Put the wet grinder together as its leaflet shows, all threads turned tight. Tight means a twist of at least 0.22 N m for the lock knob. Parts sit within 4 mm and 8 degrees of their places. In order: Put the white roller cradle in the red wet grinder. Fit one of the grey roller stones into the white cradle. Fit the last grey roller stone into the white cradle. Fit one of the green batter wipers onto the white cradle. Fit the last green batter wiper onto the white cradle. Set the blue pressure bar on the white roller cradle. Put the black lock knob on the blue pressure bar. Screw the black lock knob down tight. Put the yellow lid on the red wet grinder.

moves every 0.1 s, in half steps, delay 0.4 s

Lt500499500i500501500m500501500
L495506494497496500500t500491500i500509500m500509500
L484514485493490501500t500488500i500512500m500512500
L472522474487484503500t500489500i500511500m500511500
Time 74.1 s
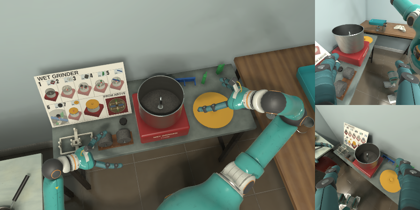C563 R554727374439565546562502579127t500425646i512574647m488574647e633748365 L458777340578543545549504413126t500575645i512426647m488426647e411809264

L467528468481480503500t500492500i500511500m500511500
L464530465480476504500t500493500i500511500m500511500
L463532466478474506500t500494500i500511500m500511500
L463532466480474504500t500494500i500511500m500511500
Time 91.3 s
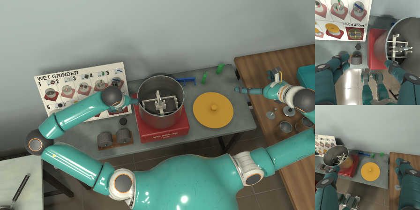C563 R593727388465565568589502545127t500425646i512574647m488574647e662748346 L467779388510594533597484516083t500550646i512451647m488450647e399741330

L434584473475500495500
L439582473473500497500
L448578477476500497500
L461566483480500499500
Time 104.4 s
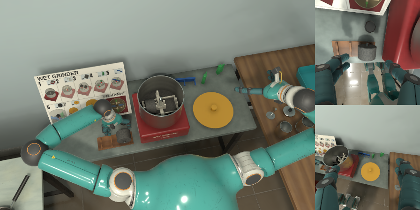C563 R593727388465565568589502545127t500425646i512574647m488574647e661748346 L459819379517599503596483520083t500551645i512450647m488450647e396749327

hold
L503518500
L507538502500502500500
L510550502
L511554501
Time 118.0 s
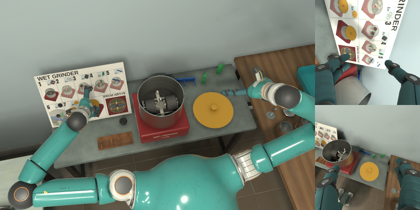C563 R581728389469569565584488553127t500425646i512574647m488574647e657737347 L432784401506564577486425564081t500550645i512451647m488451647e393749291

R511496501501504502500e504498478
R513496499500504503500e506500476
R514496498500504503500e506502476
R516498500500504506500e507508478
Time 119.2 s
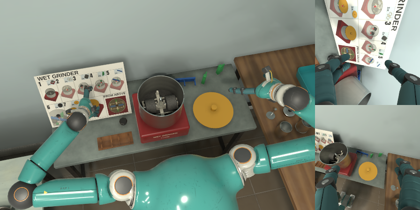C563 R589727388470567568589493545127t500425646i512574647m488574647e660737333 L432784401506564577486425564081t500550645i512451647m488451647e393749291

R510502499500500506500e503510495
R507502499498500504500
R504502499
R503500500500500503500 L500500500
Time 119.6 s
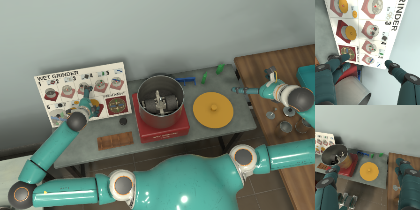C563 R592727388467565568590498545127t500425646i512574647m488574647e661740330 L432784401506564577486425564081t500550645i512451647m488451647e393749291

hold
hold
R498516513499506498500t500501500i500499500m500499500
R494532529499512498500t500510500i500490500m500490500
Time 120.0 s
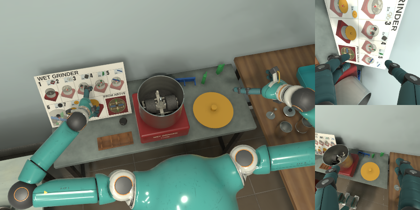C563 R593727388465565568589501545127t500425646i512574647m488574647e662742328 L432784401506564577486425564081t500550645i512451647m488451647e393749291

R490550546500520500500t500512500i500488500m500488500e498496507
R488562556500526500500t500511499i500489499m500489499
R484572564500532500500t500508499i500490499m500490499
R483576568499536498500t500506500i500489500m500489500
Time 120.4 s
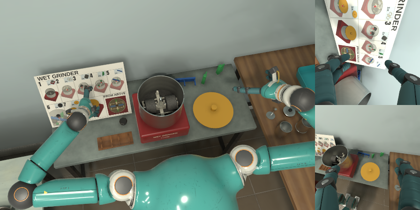C563 R593728389466565568590502543127t500425646i512573647m488573647e662742327 L432784401506564577486425564081t500550645i512451647m488451647e393749291

R483576568499536498500t500506500i500488500m500488500
R484574567500536500500t500506500i500488500m500488500
R486572566500538500500t500507500i500488500m500488500
R486570566500538500500t500508500i500488500m500488500
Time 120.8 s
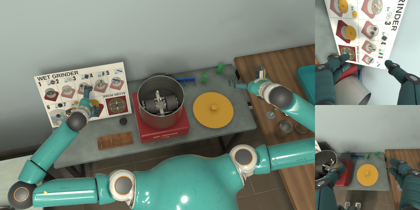C563 R591743403482566573597501522100t500440645i512557646m488557646e661740331 L432784401506564577486425564081t500550645i512451647m488451647e393749291

R484568564500538500500t500509500i500488500m500488500
R486568563500538497500t500509500i500488500m500488500e437546608
R486566563500538497500t500509500i500489500m500489500e439532585
R483566563499538498500t500509500i500495500m500495500e440514568
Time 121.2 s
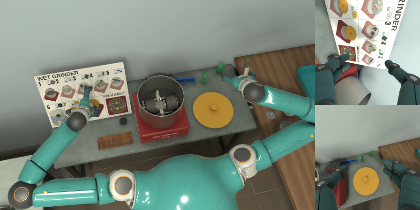C563 R588759417503567574600501495079t500448646i512543647m488543647e656743356 L432784401506564577486425564081t500550645i512451647m488451647e393749291

R484568561499538498500t500511500i500496500m500496500e441504557
R486568563500538497500t500512500e443498550
R486568566500538500500t500503499i500495499m500495499e437496547
R486568566500536500500t500513497i500488497m500488497e432494543
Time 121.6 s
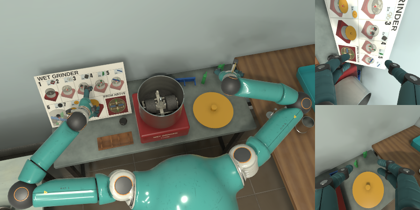C563 R586772429522567571596499471057t500457646i512531647m488531647e644753380 L432784401506564577486425564081t500550645i512451647m488451647e393749291

R486572566499536498500t500503500i500498500m500498500e429492540
R486574566499536498500t500512498i500494499m500494499e421494540
R485574568499536498500t500498501i500506501m500506501e415498537
R487576570499536498500t500497501e410524536
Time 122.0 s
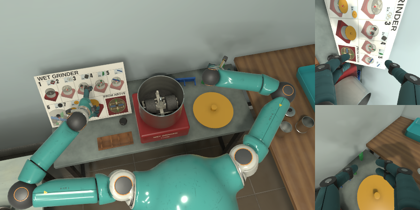C563 R583786443542567561583498445041t500469645i512527646m488527646e631753391 L432784401506564577486425564081t500550645i512451647m488451647e393749291

R485578571497536500500i500506501m500506501e410548533
R487580570497534500500e405558527
R491574563500528500500
R498568555500524500500
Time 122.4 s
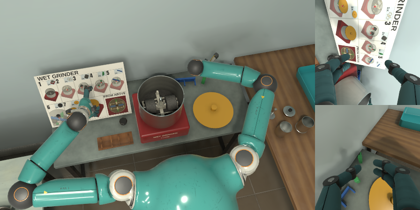C563 R580804459560567544562497422030t500476644i512522646m488522646e614752400 L432784401506564577486425564081t500550645i512451647m488451647e393749291

R504556541498516501500
R512542526498506501500
R513524512500502500500
R507510505
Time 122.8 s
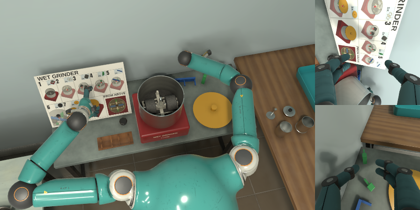C563 R578819473569567528541496409038t500472645i512527646m488527646e593763406 L432784401506564577486425564081t500550645i512451647m488451647e393749291

hold
hold
Rt500498500
hold
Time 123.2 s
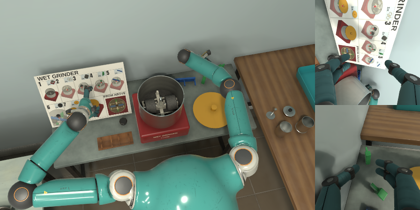C563 R580826478571567524536495407037t500473645i512527646m488527646e583771406 L432784401506564577486425564081t500550645i512451647m488451647e393749291

Rt500497500
hold
hold
R513508502497494500500
R525514502496484501500t500497500
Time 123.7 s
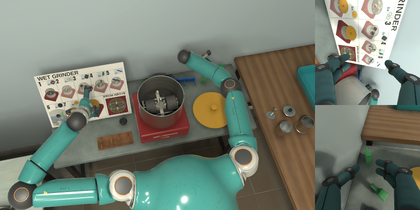C563 R580826478570567525536496407037t500473645i512527646m488527646e584771407 L432784401506564577486425564081t500550645i512451647m488451647e393749291

R538524501496480501500
R542528503497480500500t500500501
R538528507497486500500t500501500
R530526511498494501500t500502500
R523524512
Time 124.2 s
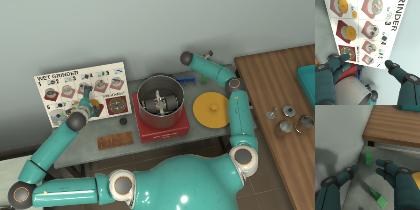C563 R584828478568567530544495410040t500470645i512527646m488527646e589770407 L432784401506564577486425564081t500550645i512451647m488451647e393749291

R519520510
R511512506
R504504502
R500500500
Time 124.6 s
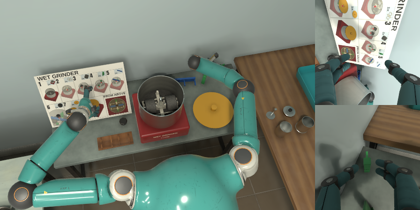C563 R591834480565567535551495414039t500471646i512527646m488527646e598771406 L432784401506564577486425564081t500550645i512451647m488451647e393749291

hold
hold
Rt500506500i500495500m500495500
Rt500512500i500489500m500489500
Rt500512500i500488500m500488500
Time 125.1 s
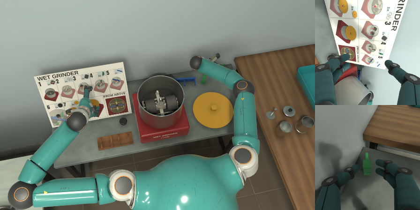C563 R593836481565567534551495414038t500472646i512527646m488527646e598773406 L432784401506564577486425564081t500550645i512451647m488451647e393749291

Rt500503500i500498500m500498500
Rt500511496i500492498m500492498
Rt500522489i500483493m500484493
Rt500531483i500475489m500475489
Rt500529483i500476489m500476489
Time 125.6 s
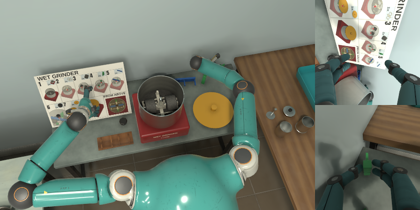C563 R593836481565567534551495414018t500483646i512517647m488517647e598773405 L432784401506564577486425564081t500550645i512451647m488451647e393749291

R500494500t500528484
R500476500
R495454497500498500500t500527485m500477490
R480436486500492500500t500526485
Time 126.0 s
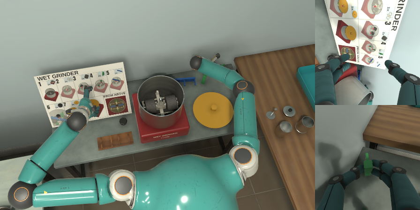C563 R593836481565567534551495414012t500486644i512515646m488515646e598773405 L432784401506564577486425564081t500550645i512451647m488451647e393749291

R461426473500486500500
R447424461500480500500
R439426455500474500500t500526486i500478490m500478490
R435428453500472500500
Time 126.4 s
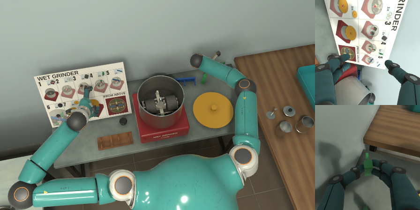C563 R592829481565567535552495415012t500487644i512515646m488515646e599770405 L432784401506564577486425564081t500550645i512451647m488451647e393749291

R434430451500470500500
R433432450500468500500
R433432450500468500500
R434430451500468500500t500525486
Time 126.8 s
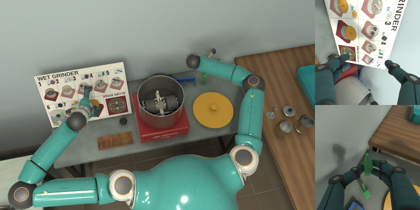C563 R581813472558567546565495425012t500486644i512515646m488515646e605759404 L432784401506564577486425564081t500550645i512451647m488451647e393749291

R434430451500466500500
R433430450500466500500e495454488
R434434451500466500500
R431432451500466500500
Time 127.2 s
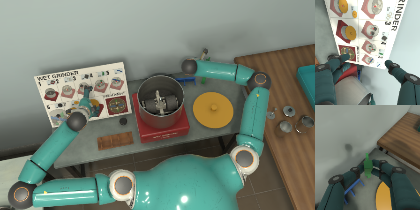C563 R566799462546567559581495442012t500486644i512515646m488515646e607751402 L432784401506564577486425564081t500550645i512451647m488451647e393749291

R433434450497466500500
R430438450498466501500
R426446448500466500500
R423454445500468500500
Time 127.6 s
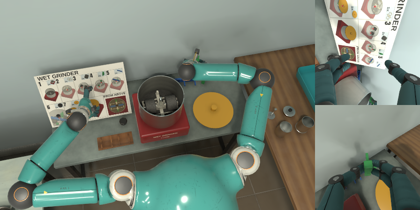C563 R551784452529567569594495465012t500486644i512515646m488515646e607742399 L432784401506564577486425564081t500550645i512451647m488451647e393749291

R420464442500468500500
R416474440500468500500e458478497
R416482440500472500500e453480498
R423490445500476500500e452486500
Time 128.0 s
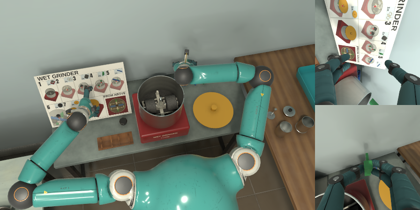C563 R535771441511567573599495490012t500486644i512515646m488515646e603735398 L432784401506564577486425564081t500550645i512451647m488451647e393749291

R432498453498480501500e457492500
R450500467498484501500
R468500478501490502500
R484500488
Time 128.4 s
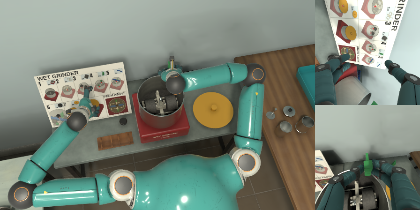C563 R519766430496567574599495509012t500486644i512515646m488515646e594730397 L432784401506564576486425564081t500550645i512451647m488451647e393749291

R496500495500498500500
hold
hold
hold
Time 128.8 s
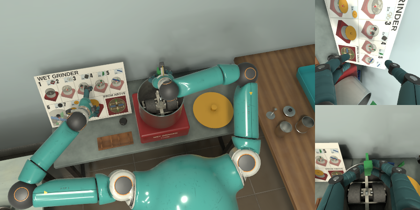C563 R507766422487567573598495521012t500486644i512515646m488515646e586729397 L432784401506564577486425564081t500550645i512451647m488451647e393749291

R498518504500504500500
R497538508500506497500
R495552510500508497500
R495552510500510497500
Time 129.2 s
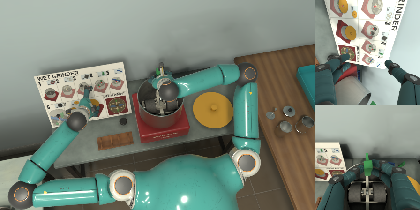C563 R506766421487567573597495522012t500486644i512515646m488515646e586729397 L432784401506564577486425564081t500550645i512451647m488451647e393749291

R497552505500508497500
R498548504502504499500
R498546501
R500542500
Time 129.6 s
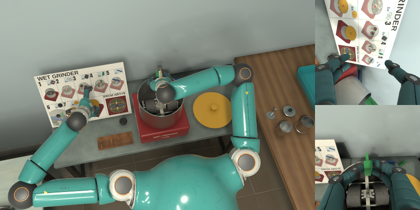C563 R506774423491567574598494517012t500486644i512515646m488515646e583732398 L432784401506564577486425564081t500550645i512451647m488451647e393749291

R500540500
R500534500
R500526500
R502520499e496506501
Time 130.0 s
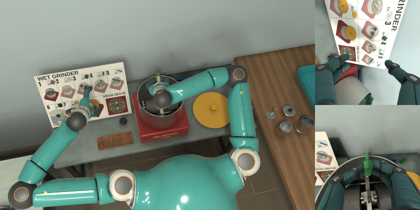C563 R505783424494567574599493514012t500486644i512515646m488515646e580737401 L432784401506564577486425564081t500550645i512451647m488451647e393749291

R500518500t500524487e494502500
R500518500
R500520500
R500518500
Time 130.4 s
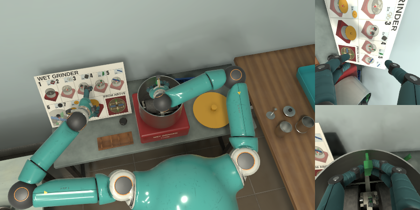C563 R505790424494566574599493514012t500486644i512515646m488515646e579741402 L432784401506564577486425564081t500550645i512451647m488451647e393749291

R500518500
R500518500
R502512499
hold
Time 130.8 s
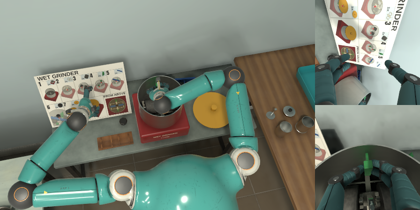C563 R505794424494566575599493514012t500486644i512515646m488515646e578742402 L432784401506564577486425564081t500550645i512451647m488451647e393749291

hold
R500500500
hold
hold
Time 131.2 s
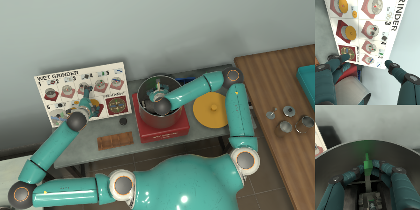C563 R505798424494566575599493514012t500486644i512515646m488515646e578744403 L432784401506564577486425564081t500550645i512451647m488451647e393749291

Rt500519492i500483493m500483493
Rt500507498i500494498m500494498
Rt500499500i500501500m500501500
Rt500498499i500502500m500502500
Rt500497499i500503500m500503500
Rt500497500i500504500m500504500
Ri500503500m500503500
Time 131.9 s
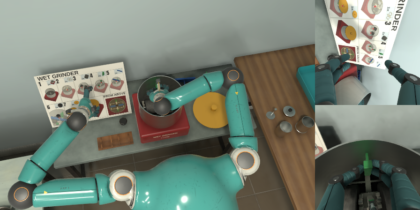C563 R505798424494566575599493514013t500485645i512515646m488515646e578744403 L432784401506564577486425564081t500550645i512451647m488451647e393749291

Rt500497500
R500496500t500497500i500501500m500502500
R500478500t500497501
R501456502500502500500t500494501i500505500m500505500
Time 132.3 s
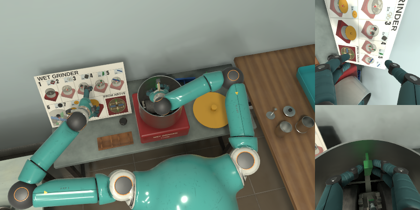C563 R505798424494566574599493514021t500482644i512519646m488519646e578744403 L432784401506564577486425564081t500550645i512451647m488451647e393749291

R512434508t500493501i500506501m500506501
R526420517500504503500i500505500
R553430533500510506500i500503500
R576454548497514508500m500501500
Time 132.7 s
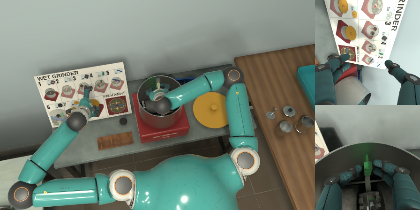C563 R506795424494566574599493514026t500478645i512521646m488521646e578743403 L432784401506564577486425564081t500550645i512451647m488451647e393749291

R590486557494516511500e594502492
R592514557491516511500e590514491
R590538554488516508500
R586554553482518507500
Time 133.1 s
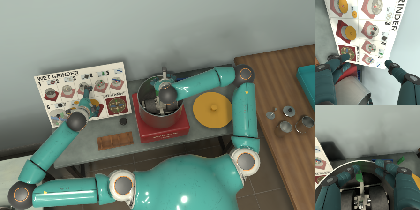C563 R514780429496567574600496509037t500472645i512526646m488527647e586737401 L432784401506564577486425564081t500550645i512451647m488451647e393749291

R580562552477518504500
R576564551473518502500
R575566549470518502500
R575566549466516500500
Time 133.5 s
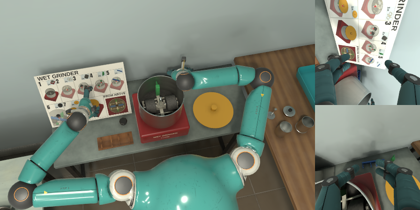C563 R533784440500572569600503497038t500472646i512527646m488527647e606740399 L432784401506564577486425564081t500550645i512451647m488451647e393749291

R573566548465516499500e511522501
R570566547465516496500
R564564543468514496500
R557562538470512497500
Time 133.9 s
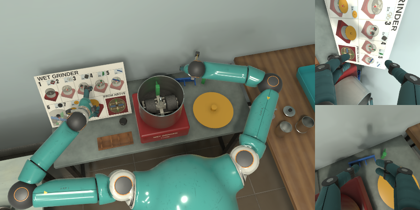C563 R548797450505584555599504484038t500472646i512527646m488527647e616747398 L432784401506564577486425564081t500550645i512451647m488451647e393749291

R539552530480508496500
R520540517492504497500
R508520506
R501506502500500500500
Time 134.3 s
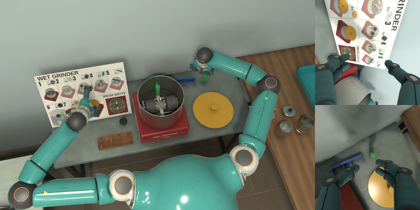C563 R565813460512595527596496472038t500472646i512527646m488527647e617753399 L432784401506564577486425564081t500550645i512451647m488451647e393749291

R500500500
hold
hold
hold
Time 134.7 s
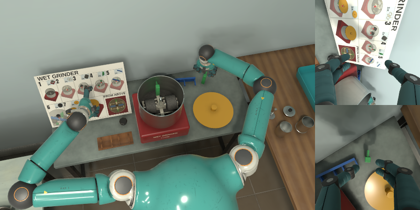C563 R569820463514597521595493470038t500472646i512527646m488527647e615757400 L432784401506564577486425564081t500550645i512451647m488451647e393749291

R503512503
R505526506
R508540509
R509544508
R507540508
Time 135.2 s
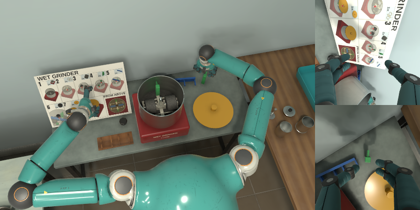C563 R569820463514597521595493470038t500472646i512527646m488527647e615757400 L432784401506564577486425564081t500550645i512451647m488451647e393749291

R505536506
R502528506
R504522505
R503512503
